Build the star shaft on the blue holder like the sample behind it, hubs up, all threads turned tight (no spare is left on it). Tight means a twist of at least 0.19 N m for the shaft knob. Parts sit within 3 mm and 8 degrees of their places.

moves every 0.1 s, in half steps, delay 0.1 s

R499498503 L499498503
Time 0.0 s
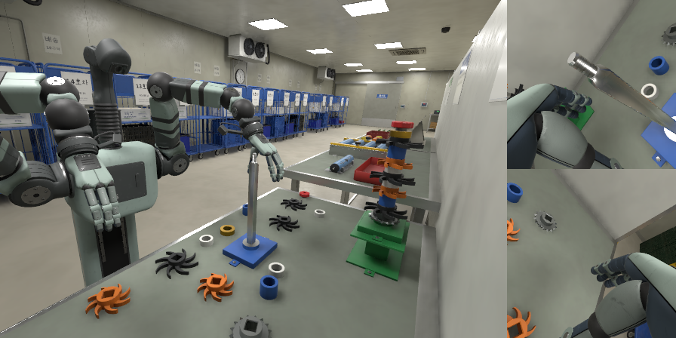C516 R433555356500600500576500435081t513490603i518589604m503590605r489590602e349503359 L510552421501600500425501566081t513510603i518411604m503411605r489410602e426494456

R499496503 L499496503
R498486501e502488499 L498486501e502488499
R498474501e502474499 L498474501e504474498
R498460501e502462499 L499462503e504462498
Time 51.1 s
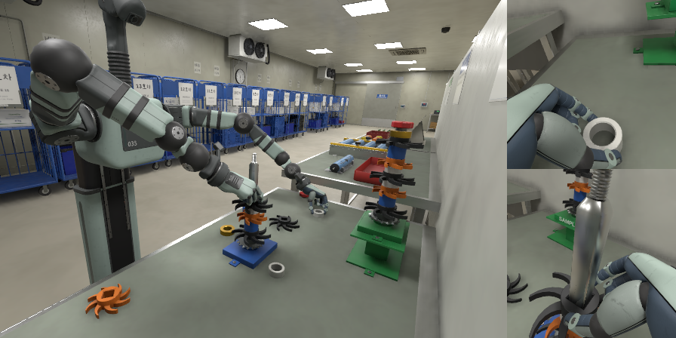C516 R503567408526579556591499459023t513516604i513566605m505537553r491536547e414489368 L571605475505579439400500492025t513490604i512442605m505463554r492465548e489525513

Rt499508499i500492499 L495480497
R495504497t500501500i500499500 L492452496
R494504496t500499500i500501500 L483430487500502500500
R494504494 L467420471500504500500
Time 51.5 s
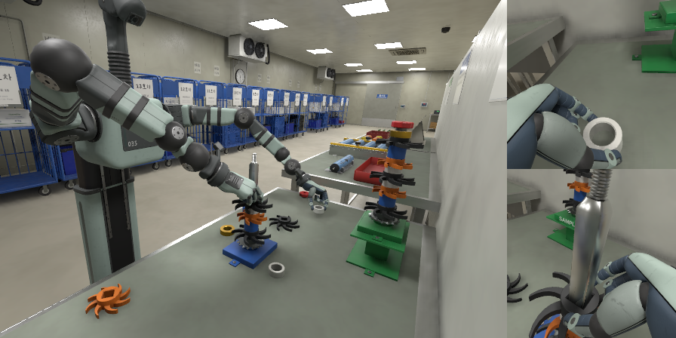C516 R503567408526579556591499459025t514515605i514568605m505537553r491536547e414489368 L569597474505579438400500493025t513490604i512442605m505462553r492464547e488516514

R487500479t499499500i500501500 L454420456500506500500
R474494454t499499500i499501500 L447426448501508502500e482418477
R459490434t499495500i499505500 L444428445500510500500
R444492426502502499500t499490500i499508500m500499504r500499504 L441430444500510500500
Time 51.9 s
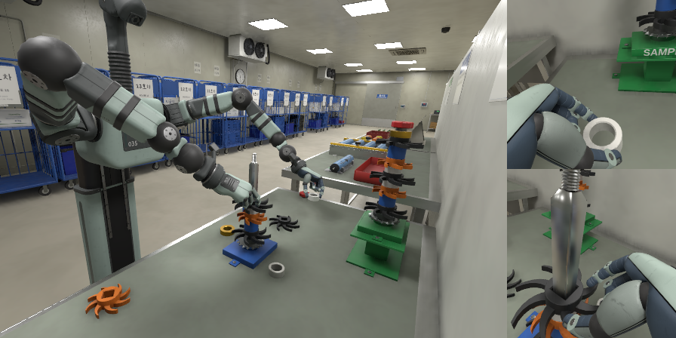C516 R498566399525579555591500459028t514513605i513570605m505537553r491536547e407488363 L559580463501579438400500498025t513490604i512442605m505462553r492464547e484496510

R429502433502506499500t499487500i499510500m500500505 L440432446500510500500
R418516443500510500500t500487500i500511500m500500505r500499504 L442430446500512500500
R412524451500512500500t500488500i500511499m500500505r500499505e425520458 L444430447500512500500
R411528454500514500500t500489499i500509499m500500505 L444432447500510500500t500483497m500500499
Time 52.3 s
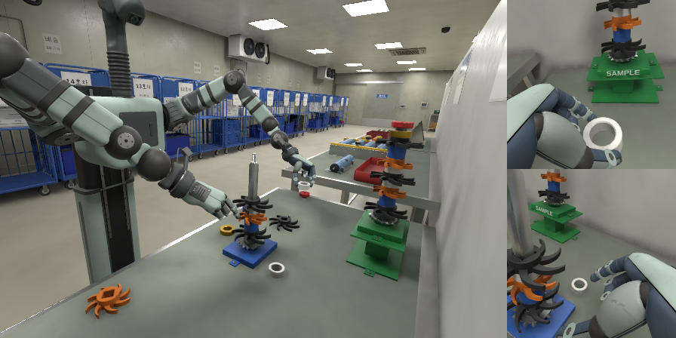C516 R482569386529579554588500453050t513498605i513584605m505537558r492534552e391490354 L547566452497579438400500506025t513490604i512442605m505462553r492464547e477482507

R413528455500514500500t500492499r500499503 L442434447501510502500
R414528457500514500500i500502499m500500502r500500502 L442434447501510502500
R411530456500514500500 L445432449500510500500
R411530456500514500500 L445432449500510500500
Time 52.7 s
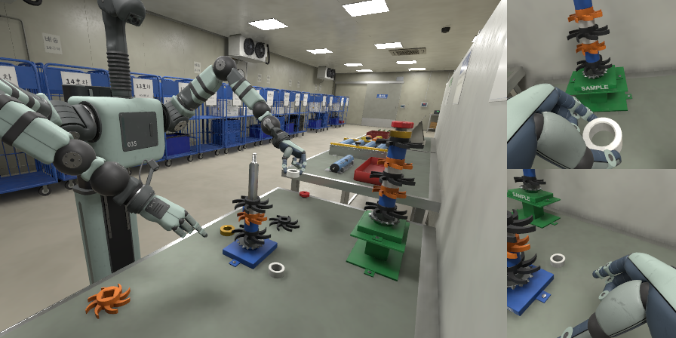C516 R463576375535579551582499443058t513490603i513586605m505537562r492534555e371497347 L534552440492579439401500513025t512490604i512442605m505462552r492464547e467470503

R417528460500512500500t500499500 L448436450500510500500
R427524465500510500500 L452444457500510500500
R435522469500510500500e418538506 L458448463500508500500
R436522473501510502500e451494512 L460450463500508500500
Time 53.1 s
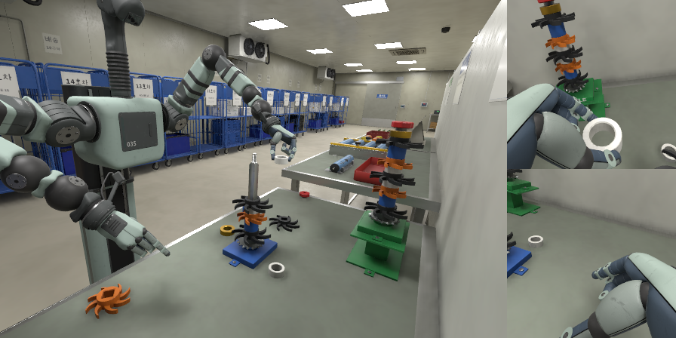C516 R447582366540578548577499436059t513489603i513585605m505537562r492534556e350507346 L524539430488579440402500520025t512490604i512442605m505462552r492464547e458463501

R433524470501512502500e488454515 L457448459498508501500
R427526463501514502500e511442513 L454450456498508501500
R419530459501514502500e520452510 L445452449500510500500
R417530458500514500500e523466505 L439460444500510500500
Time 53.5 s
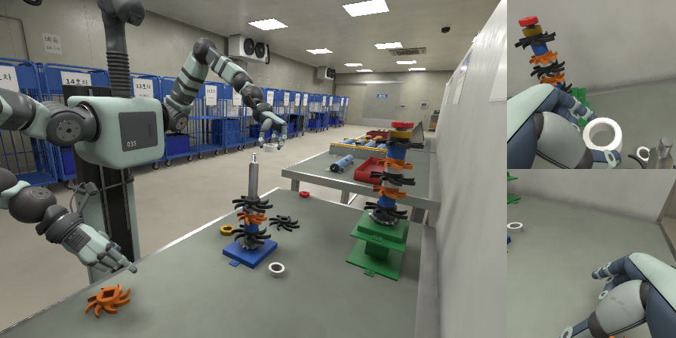C516 R431588358543579544571500430059t513489603i513585605m505537562r492534556e350496349 L513528419484579440404500526025t512490604i512442605m505462552r492464547e451458498

R424526462500512500500e528482501 L442480447500508500500
R444518472500510500500e525494498 L458496461500506500500
R473508488 L479502482
L496500499
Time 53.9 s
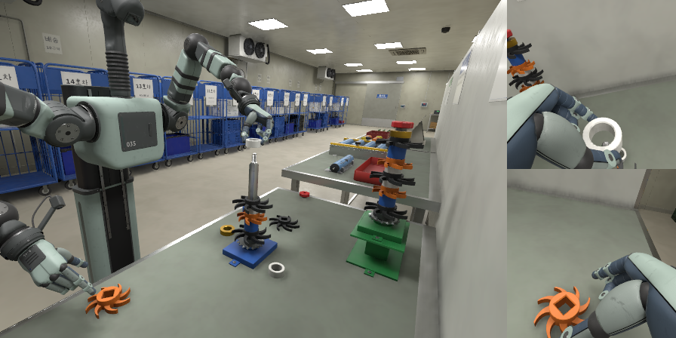C516 R419592351546579541566500425059t513489603i513585605m505537562r492534556e354494349 L504526410481579442405500531025t512490604i512442605m505462552r492464547e446457494

hold
hold
hold
hold
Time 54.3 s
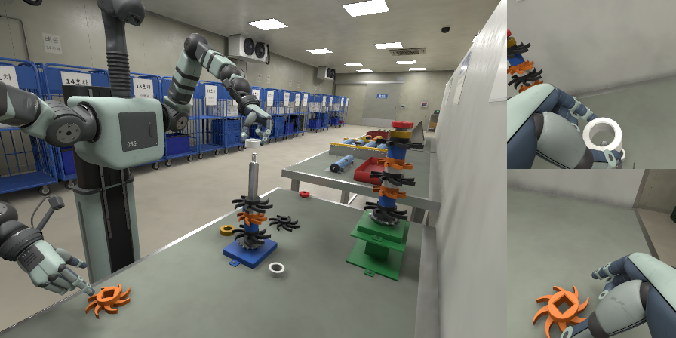C516 R419592352546579541566500425059t513489603i513585605m505537562r492534556e354494349 L504526410481579442405500531025t512490604i512442605m505462552r492464547e446457494

L499500504
R501498504 L500500506
hold
hold
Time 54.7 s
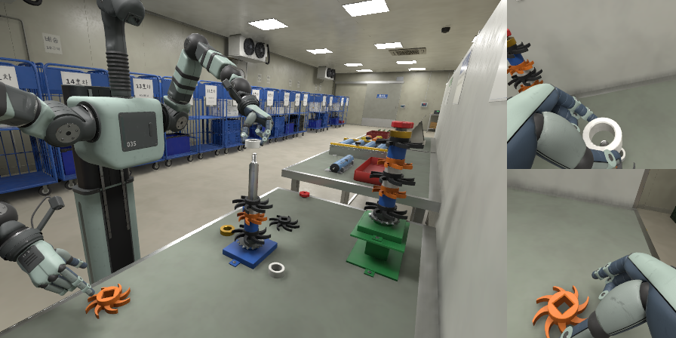C516 R420592352546579541566500425059t513489603i513585605m505537562r492534556e354494349 L504526411481579441405500531025t512490604i512442605m505462552r492464547e446457494

hold
R512512504t500502501i500499500e512516492 L504508501
R526526508t500506501i500496500e522534484 L508518499
R528534510t500509501i500493500 L506532500
